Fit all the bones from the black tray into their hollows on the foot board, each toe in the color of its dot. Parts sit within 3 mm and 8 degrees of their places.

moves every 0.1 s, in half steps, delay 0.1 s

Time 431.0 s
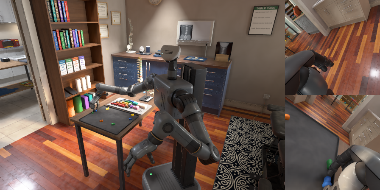C523 R383702632498600496436496423008t517528623i525562625m506544574r487540566e477648619 L498644394501600500595499531096t517513622i529394623m506393625r482393621e583655423

R506466505500504500500t501510498i499490497m500500497r500500497
R514458513500510500500t502511498i499490497m500500497r500500497
R530462530500524500500m500500497r500500497
R549472546501538498500m500500497r500500497e569546523
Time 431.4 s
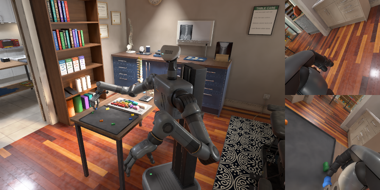C523 R385695634498600497432496427007t516529623i525561625m506544570r487540562e483651623 L498644394501600500595499531096t517513622i529394623m506393625r482393621e583655423

R564486560501548498500
R573494569500556500500m500500497r500501497
R578498572500560500500
R578500572501560498500m500500497r500501498
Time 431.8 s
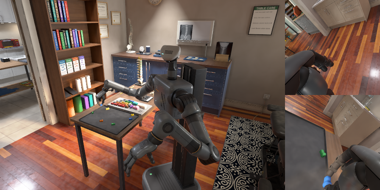C523 R399692647497600498409497458007t516530624i525561625m506544566r487541559e503662626 L498644394501600500595499531096t517513622i529394623m506393625r482393621e583655423

R578500574501558498500
R576500573501558498500m500501498r500501499
R577502571500558500500e556528481
R577502571500558500500
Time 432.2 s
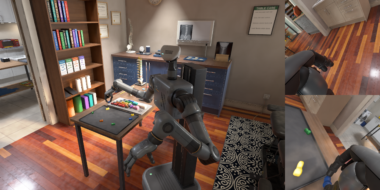C523 R416691663497600500400497501007t516530624i525561625m506544564r487542557e518669624 L498644394501600500595499531096t517513622i529394623m506393625r482393621e583655423

R577502571501558498500
R577500571501560498500
R575500570500558500500
R575502570502558501500
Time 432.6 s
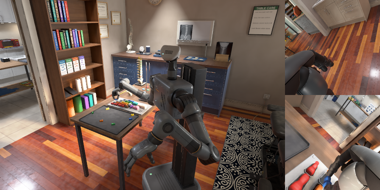C523 R433691679497600501410497544007t516530624i525561625m506545563r487542557e526672620 L498644394501600500595499531096t517513622i529394623m506393625r482393621e583655423

R570508566502554501500
R561514557500548500500
R544522542500536500500
R525528526500522500500
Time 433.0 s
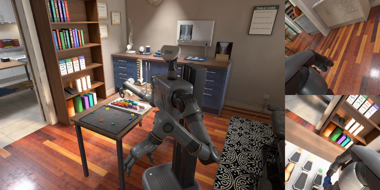C523 R448693693496600502434496575007t516530624i525561625m506545563r487542557e529674617 L498644394501600500595499531096t517513622i529394623m506393625r482393621e583655423

R512520512501510498500
hold
hold
hold
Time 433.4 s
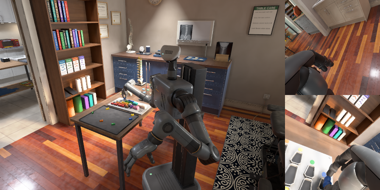C523 R450696695497600503439496579007t516530624i525561625m506545563r487542557e529675616 L498644394501600500595499531096t517513622i529394623m506393625r482393621e583655423

hold
R498508499500502500500
R497514501
R499516502501502503500t503510497r500501500
R500514500
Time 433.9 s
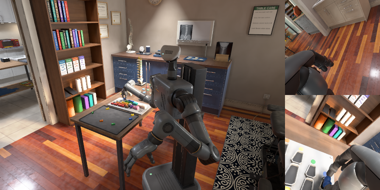C523 R450698695497600503440496580007t516530624i525561625m506545563r487542557e528675615 L498644394501600500595499531096t517513622i529394623m506393625r482393621e583655423

hold
hold
hold
hold
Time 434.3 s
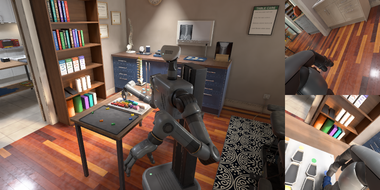C523 R450699695496600503440495580007t516529623i525561625m506545563r486543557e529675614 L498644394501600500595499531096t517513622i529394623m506393625r482393621e583655423

Rt502508498i499492497
Rt501502499i500497499
Rt500499500i500501500
R500500500t500499500i500501500
Rt500498500i500502500
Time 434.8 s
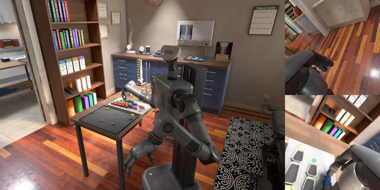C523 R450700695496600503440495580009t516528623i525562625m506545563r486543557e529675614 L498644394501600500595499531096t517513622i529394623m506393625r482393621e583655423

Rt500498500i500502500
R500492500t501494500i501507500m500500502r500499501
R500486500t501495500i501507500m500499506r500499505
R499480502t501497500m500498507r500497507
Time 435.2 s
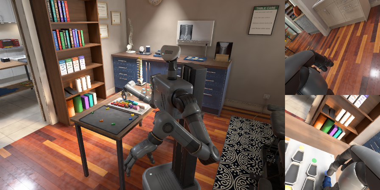C523 R450699695496600503440495580016t516524623i525567625m506545564r486543557e529675615 L498644394501600500595499531096t517513622i529394623m506393625r482393621e583655423

R500480500m500499507r500498507
R500486500m500500506r500499505
hold
hold
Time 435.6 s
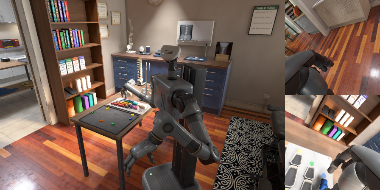C523 R450695695496600504440495580018t517522623i526571625m506543573r487540565e528675615 L498644394501600500595499531096t517513622i529394623m506393625r482393621e583655423

Rr500500501
R500498500t500502500i500497500
R502488496500496500500t500504500i499495500
R503478488500490500500t500504500i499495500
R508478475501478498500t500504500i500496500
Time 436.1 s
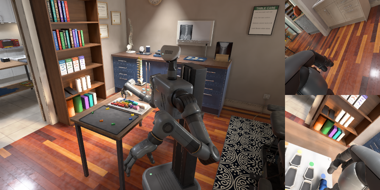C523 R450694694496600504438495579014t517525623i525567625m506543574r487540567e529675616 L498644394501600500595499531096t517513622i529394623m506393625r482393621e583655423

R511484459501464498500t500499500
R517490442499448497500t500504499i499495498m500500499r500500499
R524496427500434496500t500501500i500499500m500500501r500500501
R525500421500430496500i500498500m500500501r500499500
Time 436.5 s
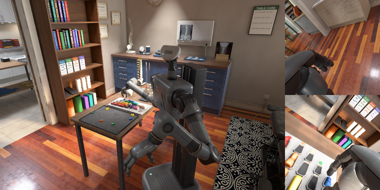C523 R453691684497600503417496556009t517527623i525562624m506543574r487540566e540674616 L498644394501600500595499531096t517513622i529394623m506393625r482393621e583655423

R524500420497428496500t501503499i500496499m500500499r500500499
R524500420496426498500t500500501i500502500m500501500r500501500
R526500419496426498500t500500501r500501500e539484508
R526500419497428496500m500500501r500500501e530484508
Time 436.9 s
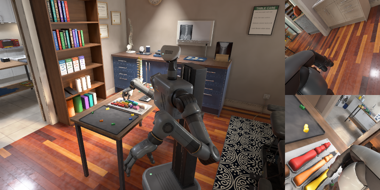C523 R458691667498600502400498505008t517529623i525562624m506544574r487541566e551670617 L498644394501600500595499531096t517513622i529394623m506393625r482393621e583655423

R524500418497428496500e523484511
R524500418495426497500
R524502420495428497500
R524500420496428498500
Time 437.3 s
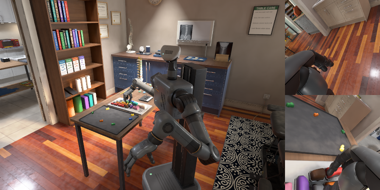C523 R464691649500600499412500453010t517528624i525565625m506544575r487540567e556667619 L498644394501600500595499531096t517513622i529394623m506393625r482393621e583655423

R526500419496428498500
R524500420494428499500e505478527
R524500420494426499500e507464541
R524500420496428500500e507450555
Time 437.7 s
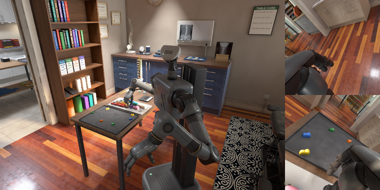C523 R469690632501600497448498414010t517528624i525565625m506544575r487540567e557662625 L498644394501600500595499531096t517513622i529394623m506393625r482393621e583655423

R524502420496428500500e500446558
R524508425496432500500e489454550
R521514435496440500500e480474532
R515524452496458500500
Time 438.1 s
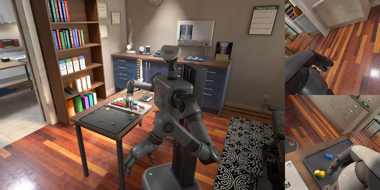C523 R474692615503600496497496400010t517528624i525565625m506544575r487540567e556653635 L498644394501600500595499531096t517513622i529394623m506393625r482393621e583655423

R508528470496474498500
R504520487498488499500
hold
hold
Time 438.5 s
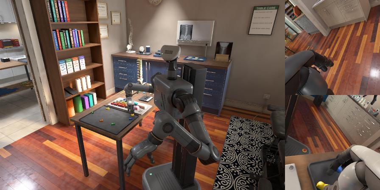C523 R476696610504600494514494401010t517528624i525565625m506544575r487540567e554653636 L498644394501600500595499531096t517513622i529394623m506393625r482393621e583655423

hold
R500514500
R500526500
R500528500
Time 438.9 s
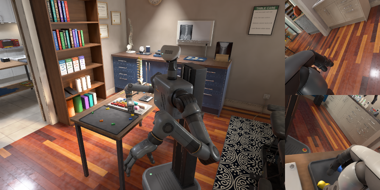C523 R476699609504600494514494401010t517528624i525565625m506544575r487540567e554654635 L498644394501600500595499531096t517513622i529394623m506393625r482393621e583655423

R502520501
R503512499
Rt500499500
hold
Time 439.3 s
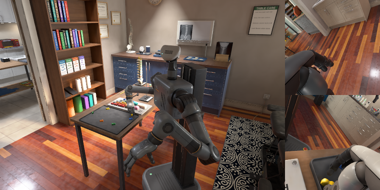C523 R476702609504600494514494401009t517529624i525565625m506544575r487540567e555654635 L498644394501600500595499531096t517513622i529394623m506393625r482393621e583655423

hold
R500502500t500505500i499496500
hold
R500502500500498500500t500505500i499496500
Rt500505500i499496500
